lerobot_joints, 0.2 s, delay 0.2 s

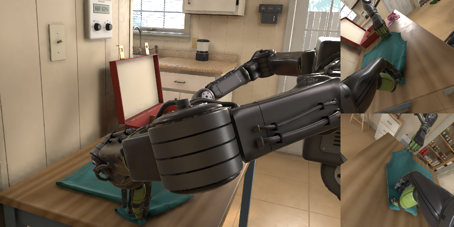R joints 81 51 -108 102 111 -37 -52, 422 -133 16, 1 4 -100, 9 100 4, 22, tips 14 29 124, 21 65 125, 4 66 125, -12 66 121, -27 68 109. L joints 80 58 -105 98 119 -44 -64, 431 204 19, -1 -2 -100, -10 99 -2, 0, tips 16 -44 122, 21 -56 125, 4 -55 124, -13 -52 121, -27 -54 109. Torso joints 446. Base. Camera 123 806 461, 36 -89 -27, -92 -38 4
{"right_j1.pos": 81.4, "right_j2.pos": 50.7, "right_j3.pos": -108.1, "right_j4.pos": 102.0, "right_j5.pos": 111.0, "right_j6.pos": -36.5, "right_j7.pos": -51.8, "right_grip.pos": 23, "right_thumb_x.pos": 13.9, "right_thumb_y.pos": 28.6, "right_thumb_z.pos": 124.0, "right_index_x.pos": 21.3, "right_index_y.pos": 65.2, "right_index_z.pos": 125.5, "right_middle_x.pos": 4.0, "right_middle_y.pos": 65.6, "right_middle_z.pos": 125.1, "right_ring_x.pos": -12.4, "right_ring_y.pos": 65.8, "right_ring_z.pos": 121.3, "right_little_x.pos": -27.2, "right_little_y.pos": 67.7, "right_little_z.pos": 109.2, "left_j1.pos": 80.0, "left_j2.pos": 58.2, "left_j3.pos": -105.0, "left_j4.pos": 97.6, "left_j5.pos": 118.5, "left_j6.pos": -44.0, "left_j7.pos": -64.3, "left_grip.pos": 0, "left_thumb_x.pos": 15.6, "left_thumb_y.pos": -43.8, "left_thumb_z.pos": 122.1, "left_index_x.pos": 21.2, "left_index_y.pos": -56.0, "left_index_z.pos": 125.1, "left_middle_x.pos": 3.8, "left_middle_y.pos": -55.0, "left_middle_z.pos": 123.8, "left_ring_x.pos": -12.5, "left_ring_y.pos": -52.3, "left_ring_z.pos": 121.4, "left_little_x.pos": -27.3, "left_little_y.pos": -53.6, "left_little_z.pos": 109.4, "t1.pos": 446.1, "forward.pos": 0.0, "left.pos": 0.0, "turn_left.pos": 0.0}

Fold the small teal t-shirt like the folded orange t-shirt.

{"right_j1.pos": 81.5, "right_j2.pos": 52.5, "right_j3.pos": -109.4, "right_j4.pos": 106.0, "right_j5.pos": 107.9, "right_j6.pos": -34.8, "right_j7.pos": -48.8, "right_grip.pos": 24, "right_thumb_x.pos": 15.9, "right_thumb_y.pos": 27.5, "right_thumb_z.pos": 125.1, "right_index_x.pos": 21.2, "right_index_y.pos": 65.2, "right_index_z.pos": 125.5, "right_middle_x.pos": 3.9, "right_middle_y.pos": 65.9, "right_middle_z.pos": 125.4, "right_ring_x.pos": -12.4, "right_ring_y.pos": 66.7, "right_ring_z.pos": 121.3, "right_little_x.pos": -27.1, "right_little_y.pos": 67.6, "right_little_z.pos": 109.2, "left_j1.pos": 79.8, "left_j2.pos": 61.0, "left_j3.pos": -104.9, "left_j4.pos": 100.5, "left_j5.pos": 117.7, "left_j6.pos": -43.9, "left_j7.pos": -64.7, "left_grip.pos": 0, "left_thumb_x.pos": 16.8, "left_thumb_y.pos": -52.8, "left_thumb_z.pos": 118.6, "left_index_x.pos": 20.5, "left_index_y.pos": -47.8, "left_index_z.pos": 121.9, "left_middle_x.pos": 3.9, "left_middle_y.pos": -53.7, "left_middle_z.pos": 123.1, "left_ring_x.pos": -12.5, "left_ring_y.pos": -52.2, "left_ring_z.pos": 121.4, "left_little_x.pos": -27.3, "left_little_y.pos": -54.3, "left_little_z.pos": 109.4, "t1.pos": 446.1, "forward.pos": -0.1, "left.pos": 0.0, "turn_left.pos": 0.0}
